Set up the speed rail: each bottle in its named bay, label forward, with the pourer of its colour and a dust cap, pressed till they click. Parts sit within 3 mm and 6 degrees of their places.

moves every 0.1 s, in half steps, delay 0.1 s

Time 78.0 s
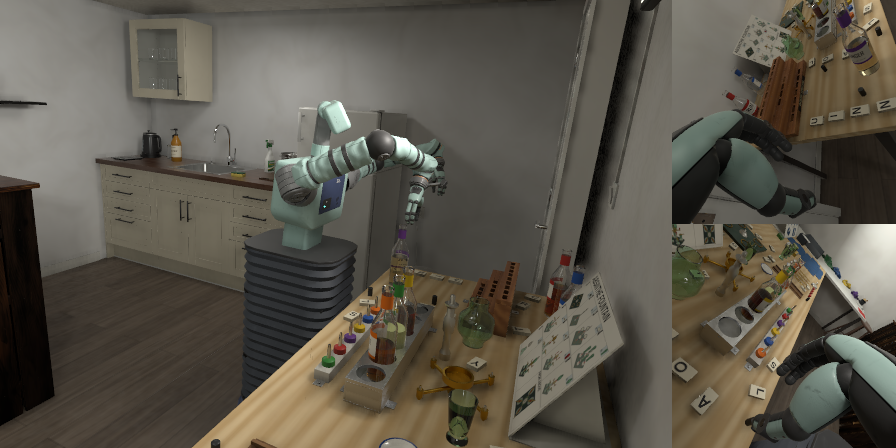C514 R573585618500600499447499415044t513511604i518568605m503568605e535524589 L616578726500600500475500597044t513489604i518432606m504433606e550556777

R489500532502538499500
R489500532501536502500
R488500535501536502500e508510528
R488500535500536500500
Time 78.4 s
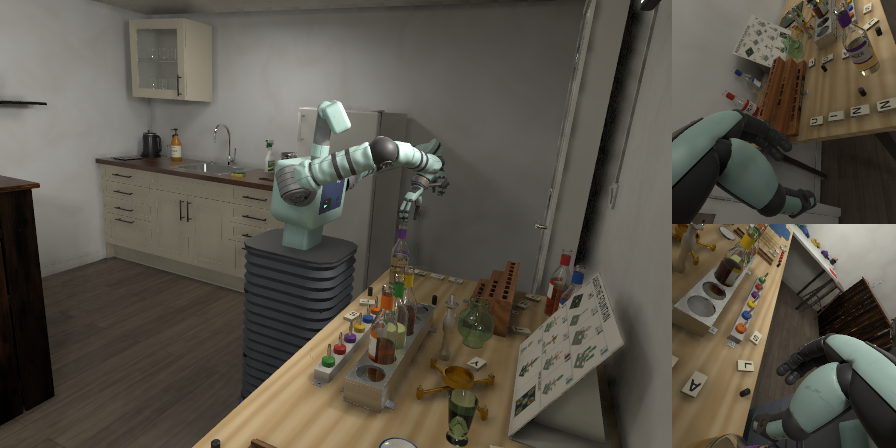C514 R571586626499600500425499434044t513511604i518568605m503568605e538527593 L616578726500600500475500597044t513489604i518432606m504433606e550556777

R490500534499536498500
R490502534502536499500
R489502532502536499500
R490500530500534500500
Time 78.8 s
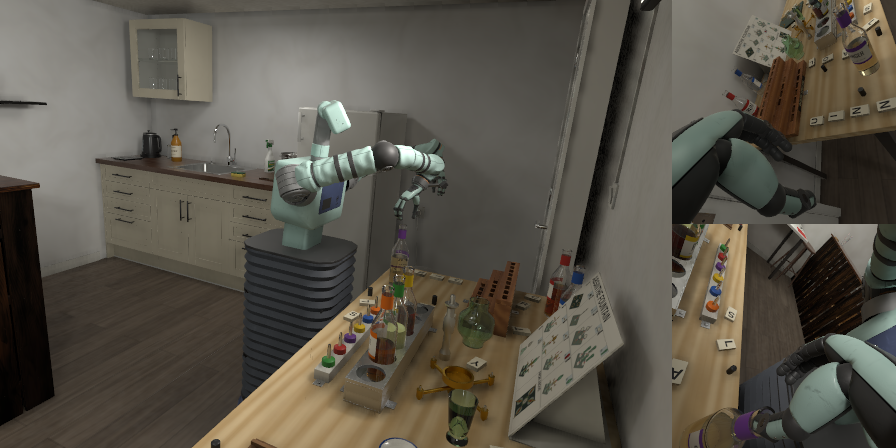C514 R570587634500600499410500457044t513511604i518568605m503568605e540532595 L616578726500600500475500597044t513489604i518432606m504433606e550556777

R490500527501530502500e505518509
R494500520500522500500e504510511
R494498513502514499500e504506507
R494496506502508499500e503502505
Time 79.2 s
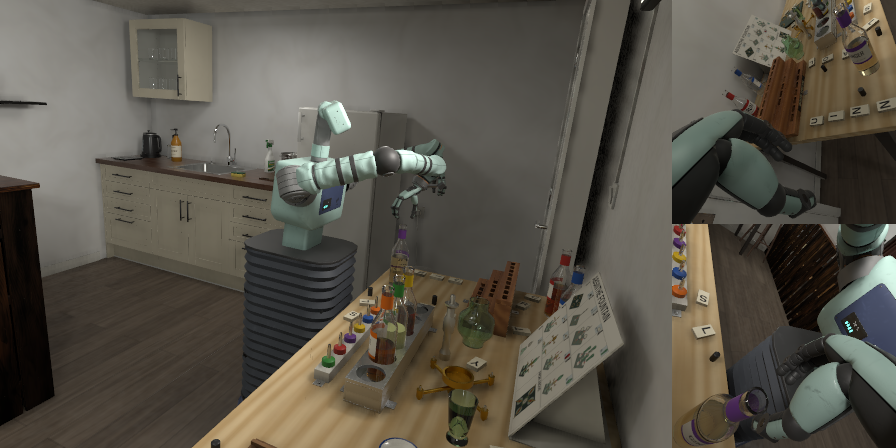C514 R569587639500600500404500474044t513511604i518568605m503568605e541535596 L617578726500600500475500597044t513489604i518432606m504433606e550555777

Re503504505
hold
hold
R497506495
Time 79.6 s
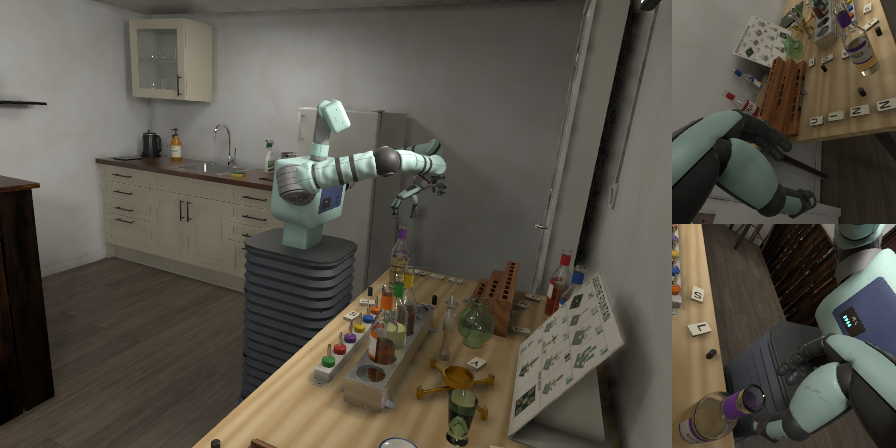C514 R569587639500600500403500475044t513511604i518568605m503568605e541535596 L616578726500600500475500597044t513489604i518432606m504433606e550555777

R495518491
R495534491
R495548491
R495556496
